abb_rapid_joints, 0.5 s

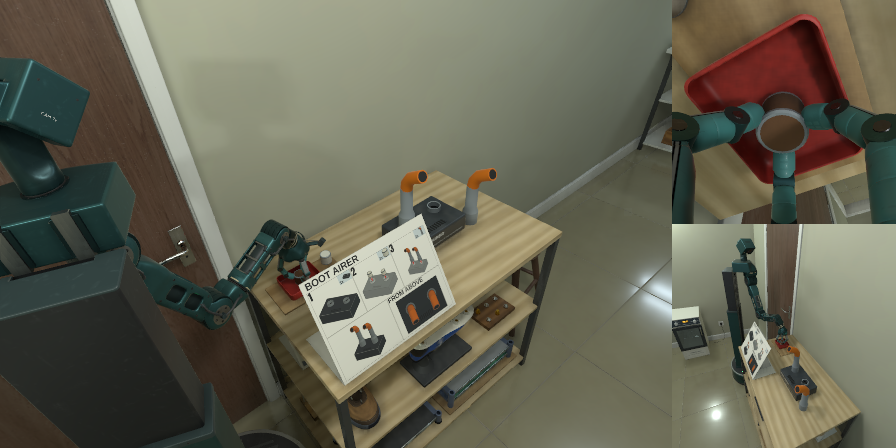R joints 52 19 91 10 -72 166, 386 -359 53, 0 0 -100, -79 61 0, 32, tips 0 -26 150, 21 12 150, -20 12 150. Torso joints 702. Base. Camera -618 -325 1009, 78 -14 -61, -26 -96 -11
MoveAbsJ [51.8,19.3,91.0,9.7,-71.7,165.9], vmax, fine, tool0;
g_MoveTo 32.0;
Set_thumb [0.0,-25.9,150.4];
Set_index [20.6,11.9,149.7];
Set_middle [-20.0,11.5,149.8];
Set_torso [702.1];
Set_base [0.0,0.0,0.0];

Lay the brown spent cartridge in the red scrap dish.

MoveAbsJ [51.8,18.9,89.9,9.8,-70.1,165.5], vmax, fine, tool0;
g_MoveTo 41.5;
Set_thumb [0.0,-31.5,150.9];
Set_index [24.9,14.2,150.6];
Set_middle [-24.1,13.8,150.7];
Set_base [0.1,0.0,0.0];
